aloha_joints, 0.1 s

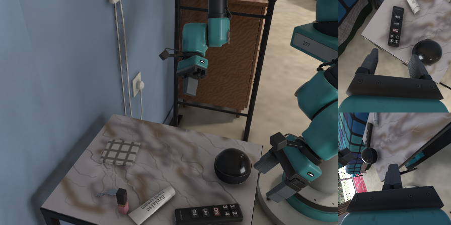R joints 8 55 117 -54 -31 -141, 651 -161 115, 46 61 -64, 22 -78 -58, 0. L joints 4 54 107 -2 -18 149, 689 235 116, 60 -24 -76, -38 -92 -1, 74. Camera 1120 555 669, -39 -70 -60, -88 48 0
[0.074, 0.947, 1.871, -0.040, -0.317, 2.596, 0.78, 0.134, 0.965, 2.043, -0.944, -0.536, -2.454, 0.00]

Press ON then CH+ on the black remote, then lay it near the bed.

done
